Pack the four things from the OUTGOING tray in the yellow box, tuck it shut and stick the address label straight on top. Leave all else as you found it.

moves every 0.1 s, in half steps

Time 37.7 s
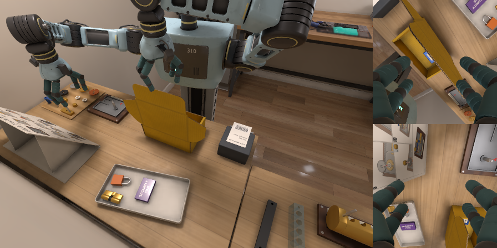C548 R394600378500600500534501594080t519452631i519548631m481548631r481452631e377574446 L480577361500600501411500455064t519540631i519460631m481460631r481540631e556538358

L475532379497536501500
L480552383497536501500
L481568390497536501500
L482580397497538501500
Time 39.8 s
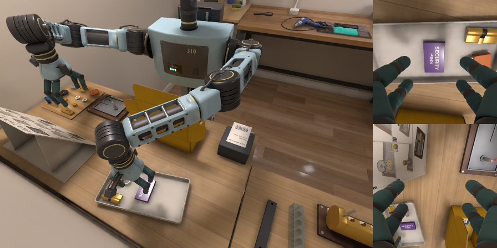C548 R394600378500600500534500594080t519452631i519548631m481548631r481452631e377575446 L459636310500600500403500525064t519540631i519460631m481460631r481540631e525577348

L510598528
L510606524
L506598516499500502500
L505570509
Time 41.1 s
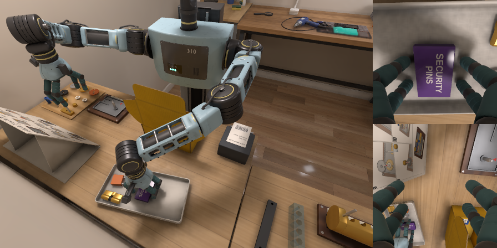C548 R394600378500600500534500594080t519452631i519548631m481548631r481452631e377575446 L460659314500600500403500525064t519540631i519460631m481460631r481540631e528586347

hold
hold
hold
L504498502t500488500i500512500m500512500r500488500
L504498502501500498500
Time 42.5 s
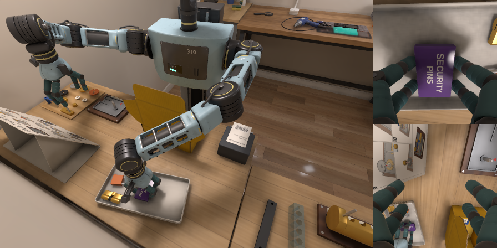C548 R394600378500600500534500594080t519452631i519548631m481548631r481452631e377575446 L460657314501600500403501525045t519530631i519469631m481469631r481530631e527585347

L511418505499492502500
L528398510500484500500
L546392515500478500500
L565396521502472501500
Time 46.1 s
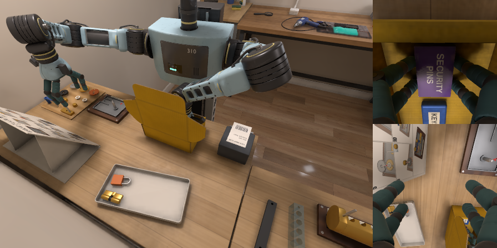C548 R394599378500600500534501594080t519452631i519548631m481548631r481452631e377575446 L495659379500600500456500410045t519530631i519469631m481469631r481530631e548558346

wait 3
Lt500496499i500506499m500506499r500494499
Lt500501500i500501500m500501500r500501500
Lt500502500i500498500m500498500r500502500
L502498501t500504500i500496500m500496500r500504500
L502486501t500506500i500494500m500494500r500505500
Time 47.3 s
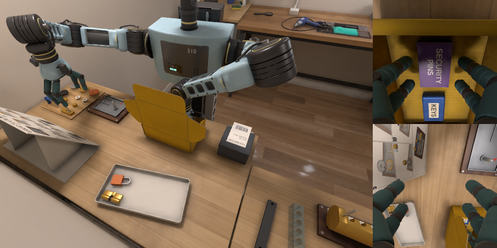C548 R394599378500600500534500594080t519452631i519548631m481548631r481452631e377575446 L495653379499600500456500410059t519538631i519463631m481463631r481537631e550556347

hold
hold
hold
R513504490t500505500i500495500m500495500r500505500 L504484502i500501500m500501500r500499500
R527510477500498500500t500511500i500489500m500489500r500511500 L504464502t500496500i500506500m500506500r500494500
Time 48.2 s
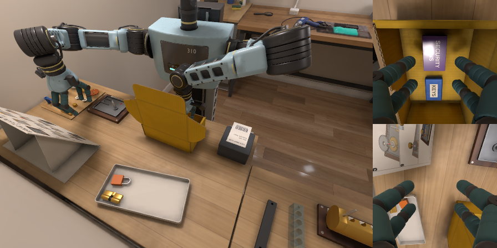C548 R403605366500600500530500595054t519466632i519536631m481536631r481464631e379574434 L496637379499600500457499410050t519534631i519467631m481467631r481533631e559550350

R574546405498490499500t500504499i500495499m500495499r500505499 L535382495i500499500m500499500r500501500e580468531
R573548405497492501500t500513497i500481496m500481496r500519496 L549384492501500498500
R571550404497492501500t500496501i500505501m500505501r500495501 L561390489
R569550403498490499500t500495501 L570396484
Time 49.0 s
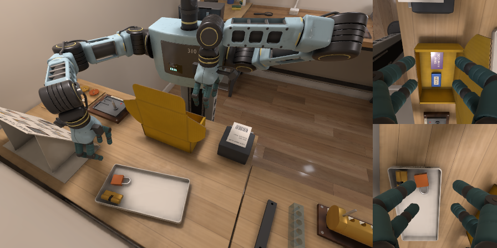C548 R427623331500600501519499598047t519468631i519531631m481531631r481469631e397577401 L518602371499600500457499410051t519534631i519466631m481466631r481534631e594551362

R536560446 L589492427
R523548466497496501500 L588516424
R508528486 L587530426
L584536433
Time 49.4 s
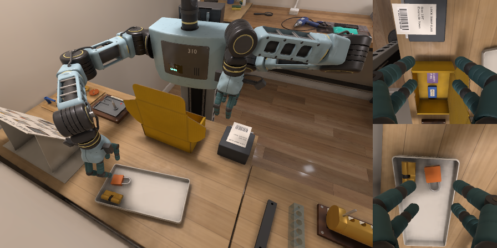C548 R433632323499600501516499599047t519468631i519531631m481531631r481469631e404581394 L533602358499600501456500410051t519534631i519466631m481466631r481534631e608564368

R499502502 L568532446
L548524464
L526514480
L509506493499500497500
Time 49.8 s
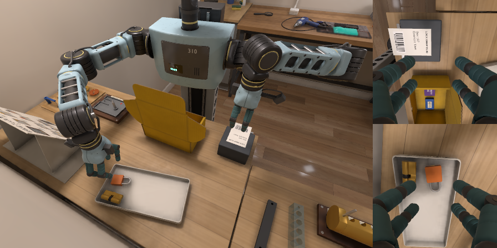C548 R433633323499600500516500599047t519468631i519531631m481531631r481469631e404581394 L543607350499600500457500410051t519534631i519466631m481466631r481534631e613573373

hold
R498498504 L499500502
hold
hold
hold
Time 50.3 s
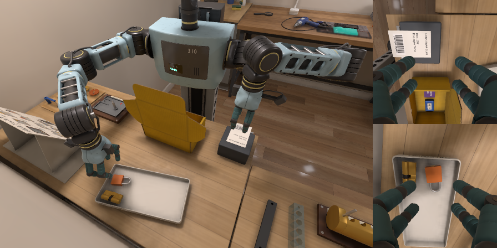C548 R433633323499600500516500599047t519468631i519531631m481531631r481469631e404581395 L544608349500600500457500410051t519534631i519466631m481466631r481534631e613573373

L497498503
R497498503
L497498503
L497500503
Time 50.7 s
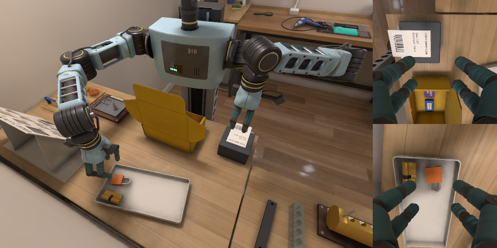C548 R432633323499600500516500599047t519468631i519531631m481531631r481469631e404581395 L543607349500600500457500410051t519534631i519466631m481466631r481534631e613573372

hold
hold
hold
R506518502500496500500
R514540502501494498500
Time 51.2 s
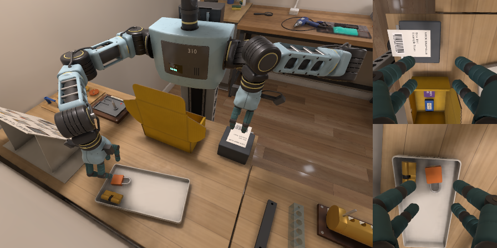C548 R433634323499600500514500599047t519468631i519531631m481531631r481469631e404581395 L543608349500600500457500410051t519534631i519466631m481466631r481534631e613573372

R524574499499490497500
R529596499498488499500e516536487
R524606499498488499500
R515598500
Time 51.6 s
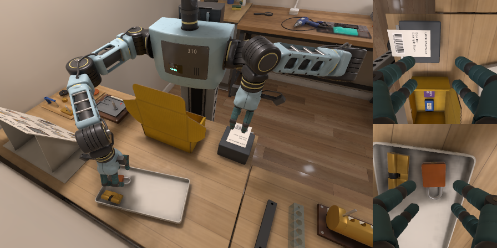C548 R437649323500600500508500600047t519468631i519531631m481531631r481469631e407587393 L543608349500600500457500410051t519534631i519466631m481466631r481534631e613573372

R506572502
R503544503
R500520504
hold
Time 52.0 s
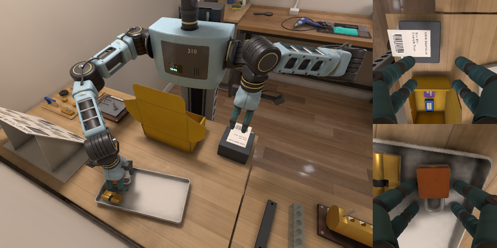C548 R438659323500600500507500600047t519468631i519531631m481531631r481469631e408592392 L543608349500600500457500410051t519534631i519466631m481466631r481534631e613573372

hold
Ri500501500m500501500
hold
R497500501t500506500i500494500m500494500r500506500
R497498501t500503500i500496500m500496500r500504500
R499496502t500509498i500486497m500486497r500514497
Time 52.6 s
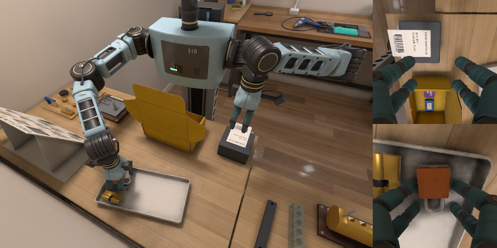C548 R438659323500600500507500600041t519471631i519529631m481529631r481471631e408592392 L543608349500600500457500410051t519534631i519466631m481466631r481534631e613573372

R499496502t500515496i500477493m500477493r500523493
Rt500517495i500475491m500475491r500525491
Rt500517496i500476492m500482494r500518494
R498496504t500513497i500479494m500487496r500513496
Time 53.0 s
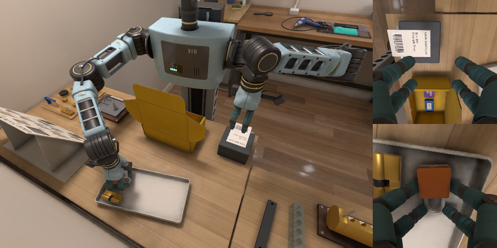C548 R438659323500600500507500600032t519476630i519524630m481518629r481482629e408592393 L543608349500600500457500410051t519534631i519466631m481466631r481534631e613573372

Rt500511498i500483496m500491498r500509498
Ri500483495r500509497
Rt500511497
Ri500482494
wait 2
Re504490495
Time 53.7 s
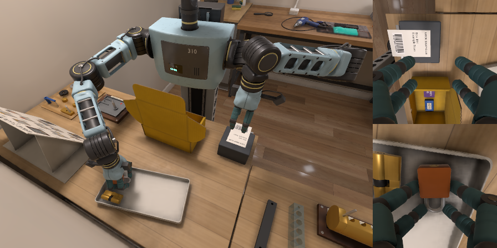C548 R438659323500600500507500600032t519475631i519524631m481518630r481482629e408592393 L543608349500600500457500410051t519534631i519466631m481466631r481534631e613573372

Re505472493
Re510454491 Le499492502
Re514446488 Le501492503
Re518446488
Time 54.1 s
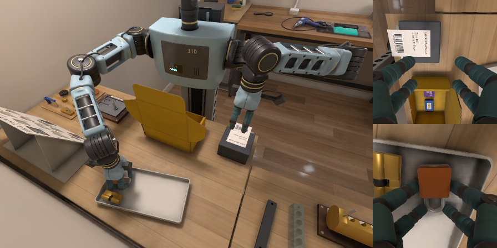C548 R438659323500600500507500600032t519475631i519524631m481518630r481482629e409585391 L543608349500600500457500410051t519534631i519466631m481466631r481534631e613572373

Re520452489
hold
hold
hold
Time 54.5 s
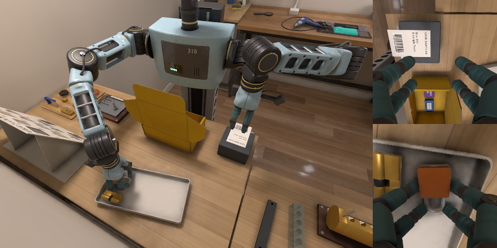C548 R438659323500600500507500600032t519475631i519524631m481518630r481482629e411579390 L543608349500600500457500410051t519534631i519466631m481466631r481534631e613572373

hold
R498488504
R498474504
R500444504
R502416505500502500500
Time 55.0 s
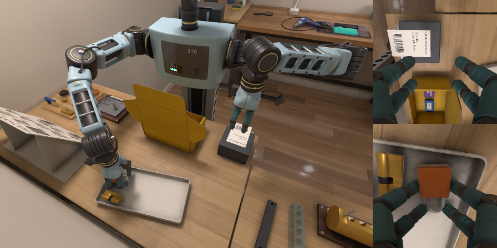C548 R438655323500600500507500600032t519475631i519524631m481518630r481482629e410576391 L543608349500600500457500410051t519534631i519466631m481466631r481534631e613572373

R509392510500506500500t500512496i500479493m500488495r500512496
R515380517500508500500t500514496i500477492m500485494r500514495
R524378525502510501500t500515495i500475490m500483493r500517494
R534380534502512501500e503438519
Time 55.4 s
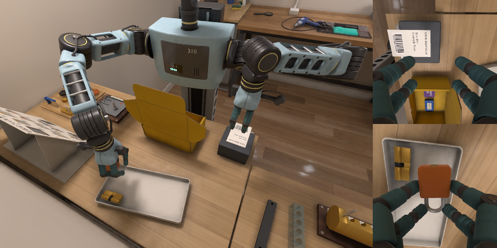C548 R440635325500600499512501599032t519476630i519524631m481518629r481482629e408567394 L543608349500600500457500410051t519534631i519466631m481466631r481534631e613572373

R539386540502512501500r500516494e506438522
R545388547501512498500e505440524
R549392553503512499500
R552394557503512499500
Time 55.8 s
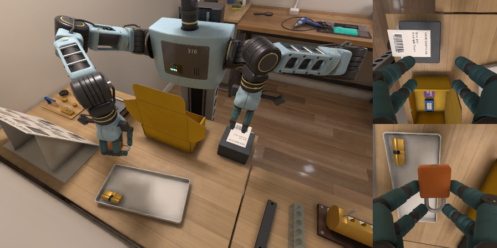C548 R447617331500600499518501598032t519476630i519524631m481518629r481482630e409555399 L543608349500600500457500410051t519534631i519466631m481466631r481534631e613572373

R553396559502512501500
R555398560500512500500
R556402563500512500500
R559404566503512499500
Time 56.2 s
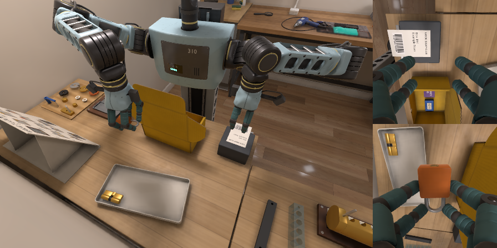C548 R458596342500600499527501596032t519476630i519524631m481518629r481482630e411546404 L543608349500600500457500410051t519534631i519466631m481466631r481534631e613572373

R559408570503512499500
R562414574503512499500
R564424579502512501500e527454529
R568436585502512501500e529456529
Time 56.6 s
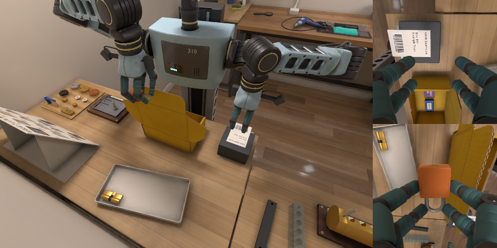C548 R469581355500600500534501594032t519476630i519524631m481518629r481482630e415538408 L543608349500600500457500410051t519534631i519466631m481466631r481534631e613572373

R572458593501514498500e524460530
R573484596501512498500
R568520591501510498500
R563552583503508499500
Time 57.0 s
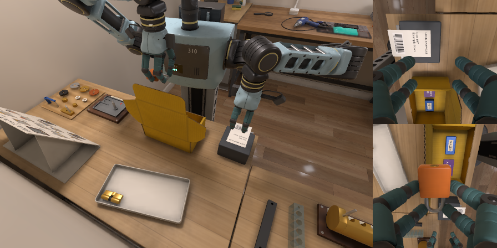C548 R482577371500600499541501591032t519476630i519524631m481518629r481482630e419532414 L543608349500600500457500410051t519534631i519466631m481466631r481534631e613572373

R555580564503506499500
R547600548
R540612530
R534620517
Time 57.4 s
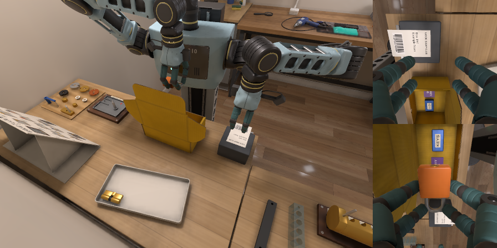C548 R491593380499600500543501590032t519476630i519524631m481518629r481482630e421532411 L543608349500600500457500410051t519534631i519466631m481466631r481534631e613572373

R528624505e532518461
R524626499
R519626497
R513626495
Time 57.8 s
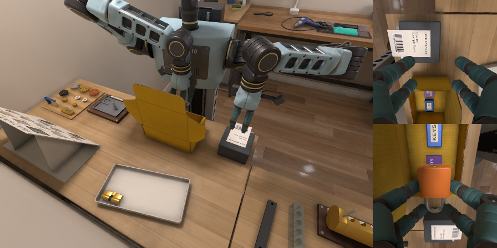C548 R495613380499600500543500590032t519476630i519524631m481518629r481482630e428536404 L543608349500600500457500410051t519534631i519466631m481466631r481534631e613572373

R509626495
R505626498
R504622502
R501616503
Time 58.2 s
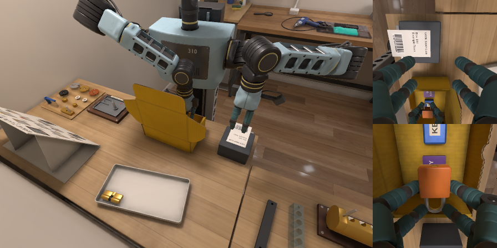C548 R497638378500600501543500590032t519476630i519524631m481518629r481482630e435542396 L543608349500600500457500410051t519534631i519466631m481466631r481534631e613571373

R500596504
R498576504
R498550504
R499530502 L498498504
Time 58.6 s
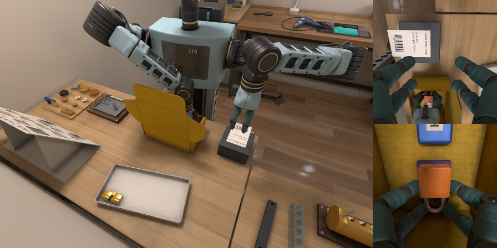C548 R497653379500600500543500590032t519476630i519524631m481518629r481482630e441548391 L543608349500600500457500410051t519534631i519466631m481466631r481534631e613571373

R499514502i501474490r501516494
hold
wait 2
Rt499511497i501480493m501488496r501512496
R500500500t500504499i500493498m500496499r500504499
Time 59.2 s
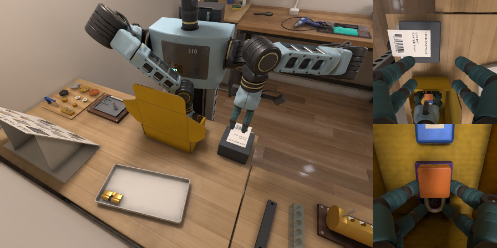C548 R497655379500600500543500590032t519475630i519524631m481518629r481482630e442549391 L543608349500600500457500410051t519534631i519466631m481466631r481534631e613571373

R500500500500502500500t500499500i500501500m500501500r500499500
Rt500497500i500503500m500503500r500497500
Rt500495500i500505500m500505500r500495500
Rt500493500i500506500m500511500r500488500
